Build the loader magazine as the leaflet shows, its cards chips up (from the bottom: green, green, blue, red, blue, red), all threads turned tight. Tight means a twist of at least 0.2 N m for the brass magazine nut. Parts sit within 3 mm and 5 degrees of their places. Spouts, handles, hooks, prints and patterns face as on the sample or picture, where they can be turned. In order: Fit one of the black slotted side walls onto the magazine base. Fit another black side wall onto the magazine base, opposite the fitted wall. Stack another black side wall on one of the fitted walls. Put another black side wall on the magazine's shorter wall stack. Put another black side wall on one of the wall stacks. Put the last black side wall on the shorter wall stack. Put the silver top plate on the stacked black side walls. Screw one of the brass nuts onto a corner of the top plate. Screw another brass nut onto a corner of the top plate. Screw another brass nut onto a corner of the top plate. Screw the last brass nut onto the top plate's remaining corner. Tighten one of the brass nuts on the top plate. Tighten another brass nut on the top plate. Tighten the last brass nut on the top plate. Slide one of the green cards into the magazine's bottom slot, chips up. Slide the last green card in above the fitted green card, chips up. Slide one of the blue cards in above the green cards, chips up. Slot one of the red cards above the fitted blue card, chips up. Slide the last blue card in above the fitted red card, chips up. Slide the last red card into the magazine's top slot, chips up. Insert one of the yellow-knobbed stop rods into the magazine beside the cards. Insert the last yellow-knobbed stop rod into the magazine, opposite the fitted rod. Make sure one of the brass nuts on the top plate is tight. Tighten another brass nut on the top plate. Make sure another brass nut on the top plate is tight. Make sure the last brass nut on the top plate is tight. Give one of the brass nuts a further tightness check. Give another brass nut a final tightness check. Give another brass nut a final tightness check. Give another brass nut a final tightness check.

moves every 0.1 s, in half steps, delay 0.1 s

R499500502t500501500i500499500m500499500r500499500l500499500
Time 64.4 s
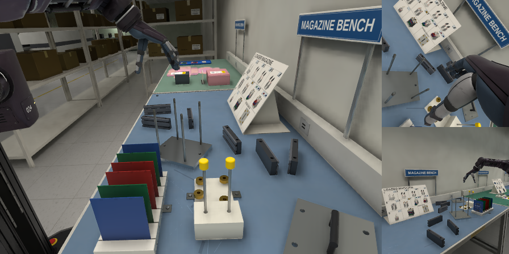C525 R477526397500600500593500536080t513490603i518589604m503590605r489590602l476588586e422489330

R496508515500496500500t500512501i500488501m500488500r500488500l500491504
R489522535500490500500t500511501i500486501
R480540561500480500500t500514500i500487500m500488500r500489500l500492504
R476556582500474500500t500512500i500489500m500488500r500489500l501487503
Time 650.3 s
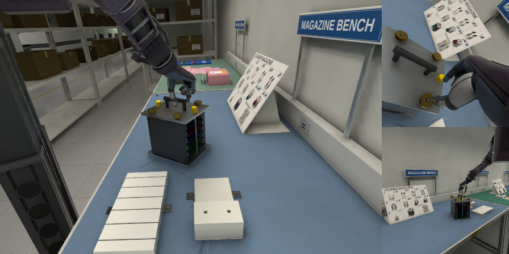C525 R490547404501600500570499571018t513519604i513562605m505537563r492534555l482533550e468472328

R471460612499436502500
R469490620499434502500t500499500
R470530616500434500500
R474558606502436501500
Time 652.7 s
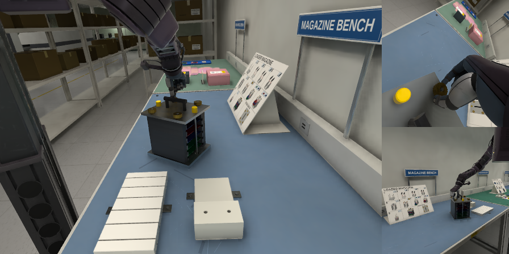C525 R482559438500600500511500599012t512521604i513555605m505537560r492534553l482533549e477492352

Rt503519494i503479492r500500498l501500498
R500500500i503479492m500500497r500500498
Rt505519495r500500498l500500498
Ri504480493m500500497r500500498l500500498
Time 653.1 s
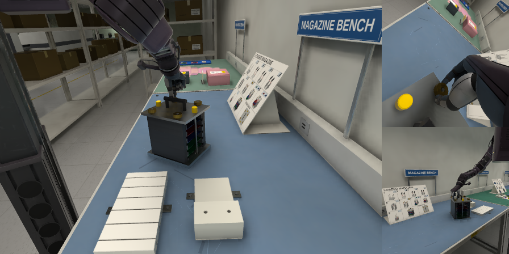C525 R482559438500600500519500598012t511521604i512555605m506537557r492534551l483533547e476493352

Rt505523492i504476490r500500498
Rt506534485i507466482m500500498r500501498l500500498
R499500502500502500500t505532486i504467482m500501498
R497500500500506500500t504523492i501474489r500501498l500501498
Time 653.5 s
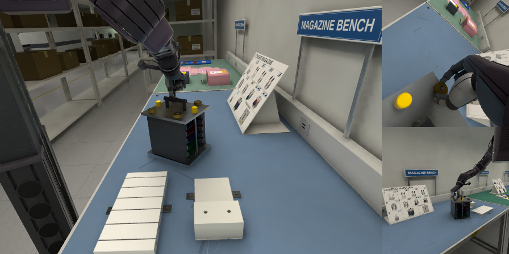C525 R482559438500600500519500598010t514522604i514554605m506537554r492535548l482533544e476494352

R500500500500512500500t503523492i503475489m500501498
R504500498500516500500t503526490i505472487r499501499
R504500498500516500500t503530487i506469484l500501500
Rt504533484i506466481
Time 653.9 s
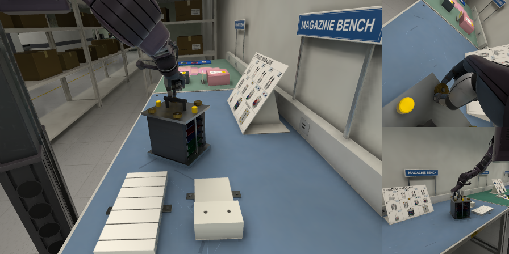C525 R481559438499600500527500596010t513522604i514554605m506538552r491536547l482534543e474495351

R503500500500506497500t505534483i507465479l500501500
Ri506465479
hold
hold
